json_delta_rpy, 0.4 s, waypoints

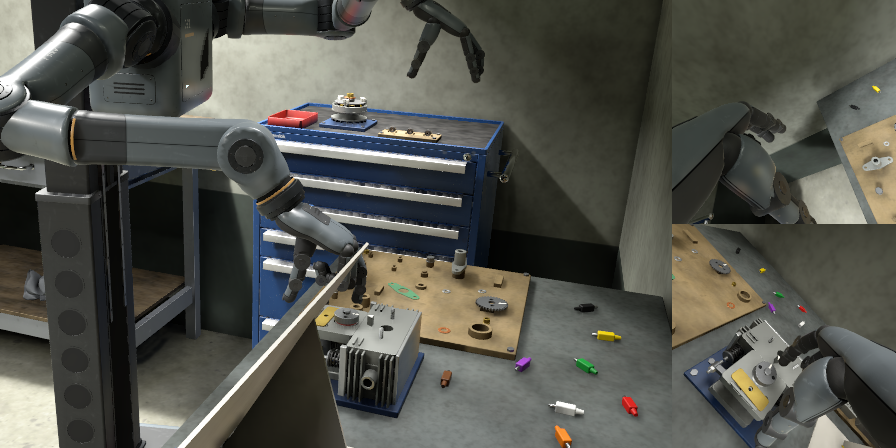R 443 -511 117, 0 -1 -100, 100 2 0, 52, tips 17 -1 125, 28 90 125, 6 44 75, -13 41 66. L 606 -12 363, 0 0 -100, -100 0 0, 96, tips 17 13 122, 29 -106 123, 6 -107 125, -18 -107 121. Base. Camera 524 -1417 522, -7 95 -32, 99 9 4

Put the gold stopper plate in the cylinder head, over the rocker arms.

{"right": {"position": {"x": 21.2, "y": 12.0, "z": 8.9}, "rotation": {"roll": 0.2, "pitch": -0.8, "yaw": 28.1}, "grip": 0.38, "thumb": {"thumb_x": 0.2, "thumb_y": 11.0, "thumb_z": -1.2}, "index": {"index_x": -1.5, "index_y": -10.5, "index_z": 0.0}, "middle": {"middle_x": 0.0, "middle_y": 0.0, "middle_z": -0.5}, "ring": {"ring_x": -0.2, "ring_y": 0.0, "ring_z": -0.7}}, "left": {"position": {"x": 0.5, "y": 0.0, "z": -0.3}}}
